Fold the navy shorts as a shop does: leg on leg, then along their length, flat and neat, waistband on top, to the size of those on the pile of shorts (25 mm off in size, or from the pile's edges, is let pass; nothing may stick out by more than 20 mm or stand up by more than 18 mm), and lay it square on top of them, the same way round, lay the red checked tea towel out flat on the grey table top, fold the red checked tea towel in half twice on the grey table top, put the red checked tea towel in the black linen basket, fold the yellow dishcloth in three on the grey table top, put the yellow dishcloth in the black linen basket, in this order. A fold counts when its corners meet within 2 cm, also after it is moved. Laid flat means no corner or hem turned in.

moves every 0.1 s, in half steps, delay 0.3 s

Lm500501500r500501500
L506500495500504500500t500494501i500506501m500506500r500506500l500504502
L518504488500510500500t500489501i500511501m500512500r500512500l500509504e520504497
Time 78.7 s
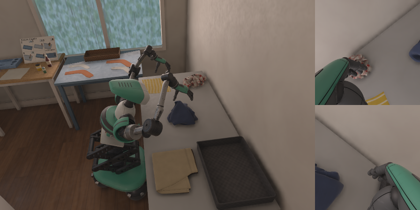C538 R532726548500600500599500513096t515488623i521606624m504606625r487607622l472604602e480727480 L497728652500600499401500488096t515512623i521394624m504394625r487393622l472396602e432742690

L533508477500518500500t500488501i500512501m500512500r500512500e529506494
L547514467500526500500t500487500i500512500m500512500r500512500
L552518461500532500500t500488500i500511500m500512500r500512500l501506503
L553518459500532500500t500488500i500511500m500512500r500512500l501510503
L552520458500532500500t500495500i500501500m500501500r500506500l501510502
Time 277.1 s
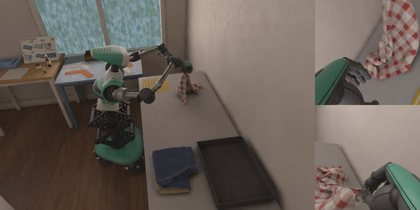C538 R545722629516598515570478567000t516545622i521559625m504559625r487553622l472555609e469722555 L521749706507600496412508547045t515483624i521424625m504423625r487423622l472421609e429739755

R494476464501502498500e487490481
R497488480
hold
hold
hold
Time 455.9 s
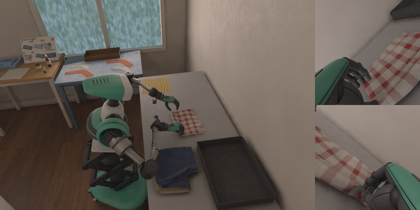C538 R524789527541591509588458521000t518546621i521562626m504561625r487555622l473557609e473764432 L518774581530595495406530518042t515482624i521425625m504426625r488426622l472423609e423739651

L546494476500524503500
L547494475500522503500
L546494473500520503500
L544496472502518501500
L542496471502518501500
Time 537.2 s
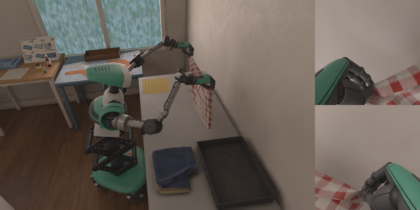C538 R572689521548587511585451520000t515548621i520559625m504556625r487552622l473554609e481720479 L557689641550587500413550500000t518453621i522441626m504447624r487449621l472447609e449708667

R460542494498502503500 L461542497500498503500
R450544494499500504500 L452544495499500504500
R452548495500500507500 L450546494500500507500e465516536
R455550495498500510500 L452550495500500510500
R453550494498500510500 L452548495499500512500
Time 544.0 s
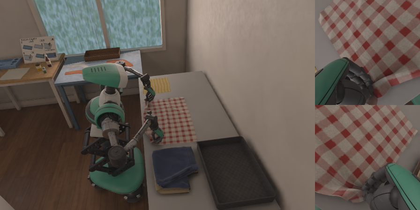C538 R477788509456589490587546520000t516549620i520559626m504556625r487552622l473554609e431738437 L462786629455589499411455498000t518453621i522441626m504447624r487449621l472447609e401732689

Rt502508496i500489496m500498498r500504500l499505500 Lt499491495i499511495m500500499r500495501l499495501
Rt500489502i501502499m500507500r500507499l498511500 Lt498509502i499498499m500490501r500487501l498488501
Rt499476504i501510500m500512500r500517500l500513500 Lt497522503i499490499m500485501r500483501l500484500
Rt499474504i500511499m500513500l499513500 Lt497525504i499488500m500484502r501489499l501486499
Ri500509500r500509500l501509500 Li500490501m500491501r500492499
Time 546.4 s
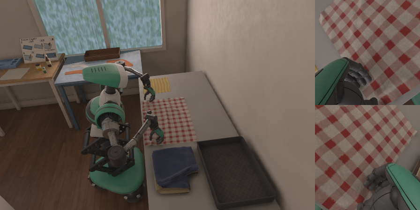C538 R477786509456589489587545521036t515521624i521573625m504572625r487573622l473575610e430738437 L461785629455589499411455499036t515478624i521428625m504428626r487428621l472425609e400732689

R524436500505480486500 L526438511499520484500
R532440500506478485500 L535442513497522483500
R538444502506478485500 L541446514495522482500
R542448503505478486500 L547452516495522482500
R544454504506480487500 L550458516497520483500
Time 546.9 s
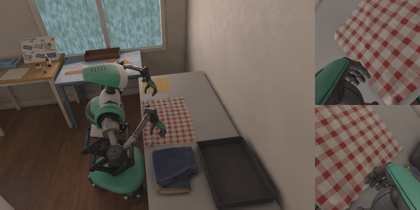C538 R483768508467594487586535536050t515515624i521579625m504579625r487579622l473582610e432736437 L468768632466594504407466513049t515485624i521421625m504421626r487420621l472419609e399730689

R537464504505484489500 L544468514498514489500
R528476502503490492500 L532478510499510492500
R514488500 L515488506499506494500
R504496501
hold
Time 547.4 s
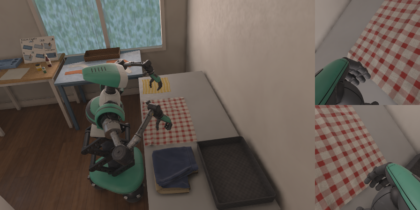C538 R493758509479597487582525551050t515515624i521579625m504579625r487579622l473582610e438739440 L480758636479598506407478529049t515485624i521421625m504421626r487420621l472419609e402729689

hold
hold
R500500500500498500500
R497500505501496498500t500498500i500502500m500502500r500502500l500502500 L511500495500502500500t500503500i500498500m500498500r500498500l500498500
R490500515501492498500 L529500486498508499500
R482502526502484497500 L553502476496516495500
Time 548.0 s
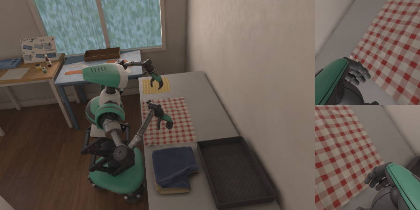C538 R494757509479597487582524551050t515515624i521579625m504579625r487579622l473582610e439740440 L480757636480598506407479530049t515485624i521421625m504421626r487420621l472419609e402729689

R477504540505476496500 L577504467495522494500e568494484
R471506548506472495500 L589506457496526492500
R469508551507470493500 L591506454496528492500
R466512555509468494500 L589512450494528491500
R467514557509466494500 L589514447493530490500
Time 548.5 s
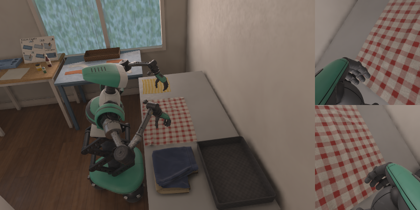C538 R490758516484598487575521563053t515513624i521581625m504581625r487581622l473584610e440740441 L494758631484598506411483542054t515488624i521419625m504419626r487418621l472417609e412729687

R466518559509466494500 L584516444493532490500
R466522562509466494500 L579518441494532491500
R465524563509464494500e522524518 L572520436495532489500
R464524565507464493500 L566522434494532488500
R464526565507464493500 L557524433493534490500e555512446
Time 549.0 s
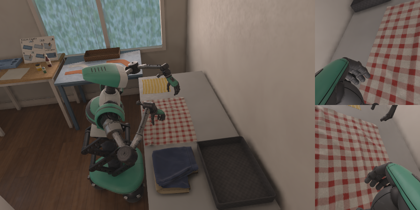C538 R481763533494599492550510586053t515513624i521581625m504581625r487581622l473584610e444746444 L519762615493600503427492568054t515488624i521419625m504419626r487418621l472417609e438731675

R465530566508464496500 L548528431495536494500
R468536566506464499500 L544532431498536496500
R468542566503464500500 L540540430498536499500
R468550566503464500500 L536548428498538499500
R469556569503464500500 L532554427498538499500
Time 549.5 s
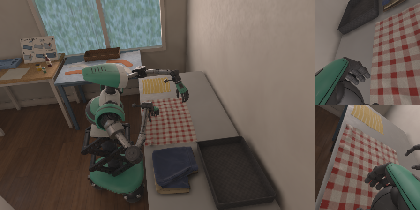C538 R472770549500600497522503597053t515513624i521581625m504581625r487581622l473584610e451754451 L534769599499600500449500586054t515488624i521419625m504419626r487418621l472417609e450734663

R472552561503466500500 L526548432500532497500
R477540547503474500500 L517540448500524497500
R486526530503484500500 L507524469501516498500
R492510514 L502510487
R498502503
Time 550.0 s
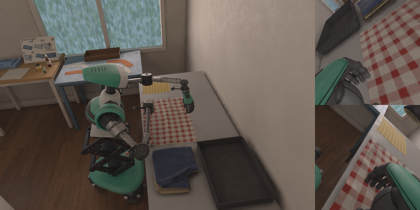C538 R464783566500600498490502599053t515513624i521581625m504581625r487581622l473584610e459765465 L542782581500600499479501598054t515488624i521419625m504419626r487418621l472417609e463739639

L500498500498500499500
hold
hold
hold
R498510499 L501512496500504500500
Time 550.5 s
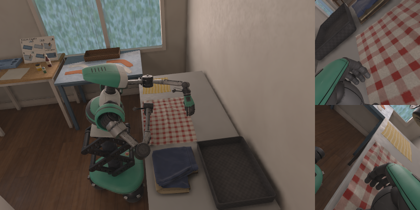C538 R463786569500600499485501599053t515513624i521581625m504581625r487581622l473584610e460768468 L543784578500600499484501599054t515488624i521419625m504419626r487418621l472417609e465740632

R498522499500502500500 L501522491500506500500
R498528499500504500500 L501528488500506500500
R500526497 L500526490500506500500
R497516498500502500500 L500516493
hold
hold
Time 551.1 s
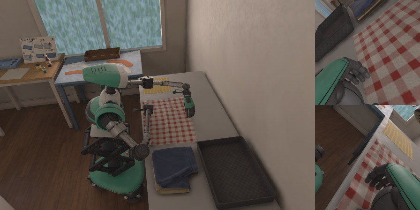C538 R463790568500600499487501599053t515513624i521581625m504581625r487581622l473584610e457770467 L543789576500600499488501599054t515488624i521419625m504419626r487418621l472417609e466742628

hold
R500500500
R500502500 L500502500
R500506500 L500506500
R500506500 L498508499
R500506500 L498506499
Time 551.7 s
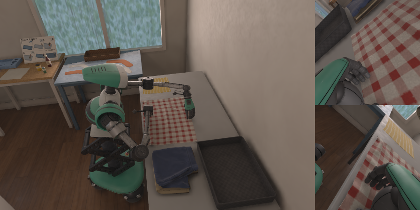C538 R462792568500600499488501599053t515513624i521581625m504581625r487581622l473584610e457770466 L544790576500600499489501599054t515488624i521419625m504419626r487418621l472417609e466742627

R500506500 L499506502
R500506500 L499508502
R500508500 L500510500
L500510500502502501500
R500506500t501499501m500501501
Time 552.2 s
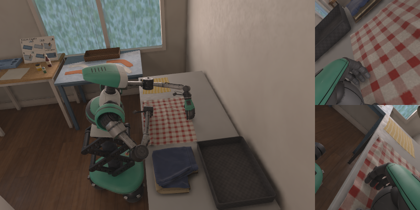C538 R462793568500600499487501599053t514513624i521581625m504581625r487581622l473584610e456770466 L543791575500600498489502599054t515488624i521419625m504419625r487418621l472417609e466743627

Lt501499500
Ri500501501 L500508503
Lm500498501
Rt502500500 Li500500501
hold
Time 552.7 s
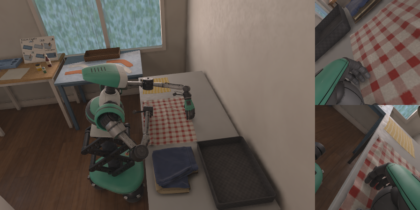C538 R462793568501600499488501599054t514512625i521581625m504581625r487581622l473584610e456770466 L543792575500600498489502599054t515488624i521419625m504419625r487418621l472417609e466743627

hold
Ri500500499m499502500 Lm501498501
R501506498
Rt503499500 L499510502500500500500i500499500
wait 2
L500508500
Li500500499m500499500
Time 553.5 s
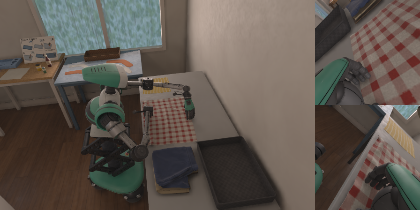C538 R462793568501600499487501599054t514513624i521581625m503582625r487581622l473584610e456770466 L543791576501600497489503599054t515488624i521419626m504419625r487418621l472417609e466743627

Rm501500500
Lt500501500
hold
Ri500500501m500500501 Lm499499501
Lt500500501
R500506500t501500500
Rt499501500i500499500r500496500l500496500 L502510501t501496500i500502500m500501500r500505500l500504500
R500506500499500502500t500511499i500495499m500497499r500495500l500494500 Lt501487498i500507500m500503499r500506500l500505500
Rt501521497i500490499m500494499 Lt502477496i500511499m500506499
